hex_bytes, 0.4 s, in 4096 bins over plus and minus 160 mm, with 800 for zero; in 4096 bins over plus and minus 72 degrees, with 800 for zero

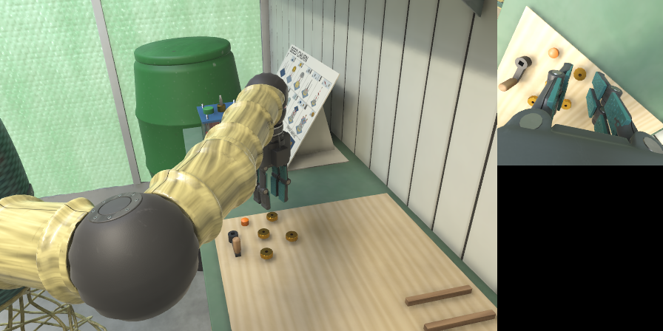R 19 477 750, 0 100 1, 83 -1 55, 35. Base. Camera 555, -3 47 88, 100 6 0

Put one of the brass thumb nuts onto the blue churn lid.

7E47FF8A580C7FE796B01800800800
